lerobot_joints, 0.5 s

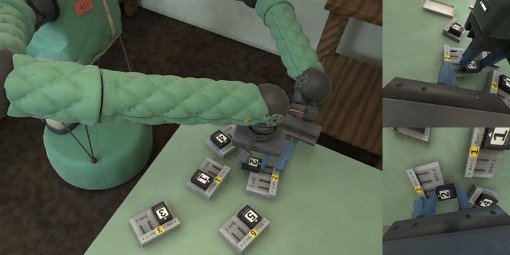R joints -57 138 48 96 113 -70 -57, 826 -295 40, 0 0 -100, -99 -15 0, 44. L joints 82 11 -80 71 115 -49 136, 894 -272 39, -2 -83 -56, -100 2 -1, 0. Torso joints 444. Camera 897 -807 795, -26 56 -78, 90 44 1
{"right_j1.pos": -56.7, "right_j2.pos": 138.3, "right_j3.pos": 48.1, "right_j4.pos": 95.9, "right_j5.pos": 113.3, "right_j6.pos": -70.5, "right_j7.pos": -57.5, "right_grip.pos": 40, "left_j1.pos": 82.1, "left_j2.pos": 11.1, "left_j3.pos": -80.4, "left_j4.pos": 71.4, "left_j5.pos": 114.9, "left_j6.pos": -49.2, "left_j7.pos": 135.6, "left_grip.pos": 0, "t1.pos": 444.0}

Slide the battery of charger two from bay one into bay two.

{"right_j1.pos": -56.3, "right_j2.pos": 135.8, "right_j3.pos": 47.2, "right_j4.pos": 94.5, "right_j5.pos": 113.1, "right_j6.pos": -71.5, "right_j7.pos": -61.1, "right_grip.pos": 32, "left_j1.pos": 82.1, "left_j2.pos": 10.7, "left_j3.pos": -81.4, "left_j4.pos": 70.9, "left_j5.pos": 114.4, "left_j6.pos": -49.7, "left_j7.pos": 135.9, "left_grip.pos": 0, "t1.pos": 442.8}
